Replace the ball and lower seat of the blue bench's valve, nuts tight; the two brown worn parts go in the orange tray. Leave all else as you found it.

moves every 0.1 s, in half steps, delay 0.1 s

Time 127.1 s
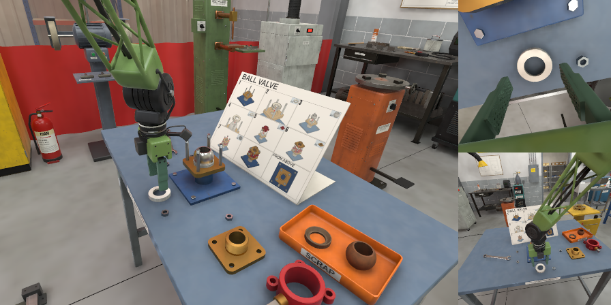C529 R456607396500600500553500415069e441458321

R500534500
R500544500
R500540500
R500530500
R500522500
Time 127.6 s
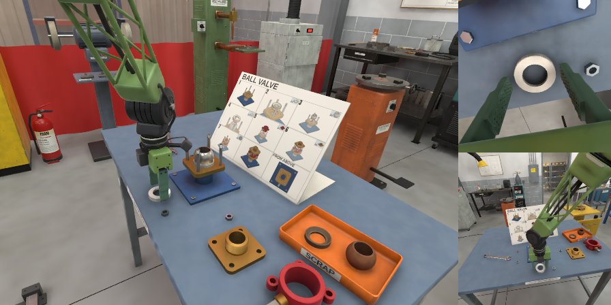C529 R456617397500600500553500415069e442463325

hold
R500504500
R500500500500500500486
hold
hold
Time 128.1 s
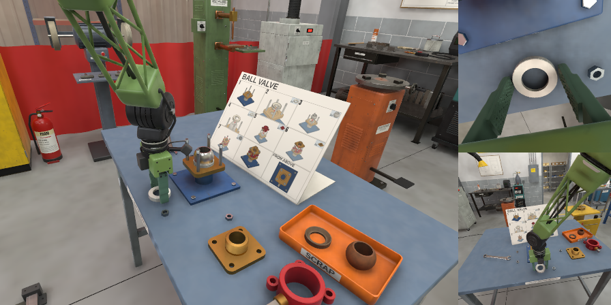C529 R456618397500600500553500415059e442464326

hold
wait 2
R502482499
R502460499
R504430502
R508410506
